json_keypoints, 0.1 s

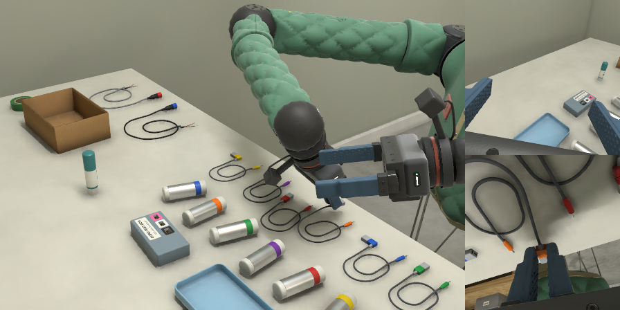R 449 242 39, -41 -24 -88, 49 -87 1, 12. L 519 533 276, 97 -12 -22, -16 -97 -18, 110. Camera 632 1162 651, 2 -87 -49, -100 -3 2
{"right": {"points": [497.8, 270.4, 144.5, 441.4, 255.9, 38.4, 456.9, 228.4, 38.7]}, "left": {"points": [402.7, 547.4, 302.5, 508.4, 470.0, 264.2, 529.2, 596.3, 287.4]}}

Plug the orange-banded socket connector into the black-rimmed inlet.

{"right": {"points": [492.3, 261.7, 191.9, 452.2, 250.4, 78.9, 462.3, 232.7, 78.9]}, "left": {"points": [402.2, 547.2, 302.5, 508.0, 469.8, 264.3, 528.8, 596.0, 287.6]}}
